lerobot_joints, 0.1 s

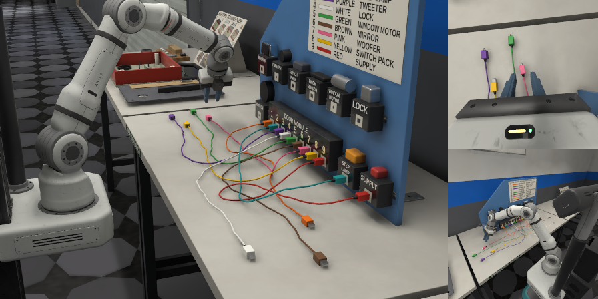R joints -23 28 89 35 55 -85, 583 339 92, 0 51 -86, 100 -1 0, 30. Torso joints 365. Base. Camera 36 -1516 604, 29 90 -34, 95 -31 -1
{"j1.pos": -23.2, "j2.pos": 28.2, "j3.pos": 89.2, "j4.pos": 35.3, "j5.pos": 54.7, "j6.pos": -85.2, "grip.pos": 27, "t1.pos": 365.3, "forward.pos": 0.0, "left.pos": 0.0, "turn_left.pos": 0.0}

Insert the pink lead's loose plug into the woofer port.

{"j1.pos": -25.4, "j2.pos": 31.6, "j3.pos": 88.6, "j4.pos": 36.9, "j5.pos": 52.7, "j6.pos": -88.5, "grip.pos": 27, "t1.pos": 365.3, "forward.pos": 0.0, "left.pos": 0.0, "turn_left.pos": 0.0}
